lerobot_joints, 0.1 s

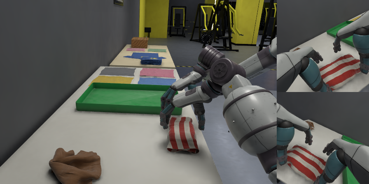R joints 59 40 -41 136 33 -93 60, 579 -74 83, -1 20 -98, 100 7 1, 109, tips 21 -7 153, 30 123 154, 6 123 154. L joints 59 35 -40 134 32 -95 56, 584 48 81, -2 -19 -98, -99 12 0, 108, tips 22 6 153, 30 -122 155, 6 -123 155. Torso joints 452. Base. Camera 701 849 465, 6 -95 -32, -100 -7 2
{"right_j1.pos": 58.9, "right_j2.pos": 39.9, "right_j3.pos": -40.7, "right_j4.pos": 135.7, "right_j5.pos": 32.9, "right_j6.pos": -92.7, "right_j7.pos": 60.2, "right_grip.pos": 91, "right_thumb_x.pos": 21.0, "right_thumb_y.pos": -6.5, "right_thumb_z.pos": 153.3, "right_index_x.pos": 29.7, "right_index_y.pos": 122.6, "right_index_z.pos": 154.3, "right_middle_x.pos": 5.8, "right_middle_y.pos": 122.5, "right_middle_z.pos": 153.9, "left_j1.pos": 58.6, "left_j2.pos": 34.9, "left_j3.pos": -40.1, "left_j4.pos": 133.8, "left_j5.pos": 31.6, "left_j6.pos": -94.8, "left_j7.pos": 56.1, "left_grip.pos": 91, "left_thumb_x.pos": 21.7, "left_thumb_y.pos": 6.0, "left_thumb_z.pos": 153.1, "left_index_x.pos": 30.0, "left_index_y.pos": -122.1, "left_index_z.pos": 155.1, "left_middle_x.pos": 5.7, "left_middle_y.pos": -122.7, "left_middle_z.pos": 154.7, "t1.pos": 451.5, "forward.pos": 0.0, "left.pos": 0.0, "turn_left.pos": 0.0}

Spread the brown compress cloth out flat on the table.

{"right_j1.pos": 59.0, "right_j2.pos": 39.9, "right_j3.pos": -40.7, "right_j4.pos": 135.6, "right_j5.pos": 32.9, "right_j6.pos": -92.8, "right_j7.pos": 60.1, "right_grip.pos": 91, "right_thumb_x.pos": 21.0, "right_thumb_y.pos": -5.5, "right_thumb_z.pos": 153.3, "right_index_x.pos": 29.7, "right_index_y.pos": 121.1, "right_index_z.pos": 154.2, "right_middle_x.pos": 5.8, "right_middle_y.pos": 121.1, "right_middle_z.pos": 153.9, "left_j1.pos": 58.6, "left_j2.pos": 34.9, "left_j3.pos": -40.0, "left_j4.pos": 133.8, "left_j5.pos": 31.7, "left_j6.pos": -94.8, "left_j7.pos": 56.0, "left_grip.pos": 91, "left_thumb_x.pos": 21.6, "left_thumb_y.pos": 5.0, "left_thumb_z.pos": 153.1, "left_index_x.pos": 30.0, "left_index_y.pos": -122.1, "left_index_z.pos": 155.1, "left_middle_x.pos": 5.8, "left_middle_y.pos": -123.2, "left_middle_z.pos": 154.7, "t1.pos": 451.5, "forward.pos": 0.1, "left.pos": -0.1, "turn_left.pos": 0.0}
